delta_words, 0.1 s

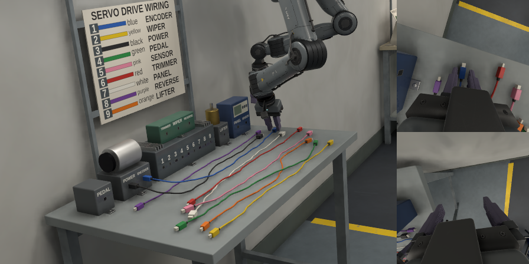R 213 504 2281, -8 100 4, 54 1 84, 94. L 237 568 2019, 20 90 38, 88 0 -47, 26. Base. Camera 1411, -3 27 96, 99 11 0

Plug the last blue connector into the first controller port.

L left 1 down 3 tipaway 0 B500500500
